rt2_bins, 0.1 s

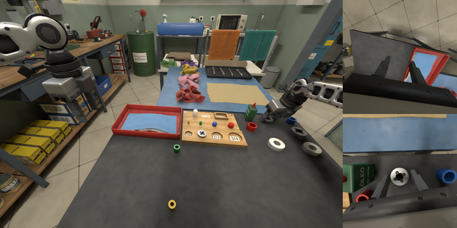R 603 -473 22, 29 3 -96, 10 -99 0, 57. L 437 253 192, 0 -1 -100, 99 -10 0, 50. Base. Head 0 39. Camera 126 0 437, 78 0 -63, 0 -100 0

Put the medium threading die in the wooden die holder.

0 128 128 128 128 128 128 178 128 128 128 128 128 128 138 128 128 128 128 128
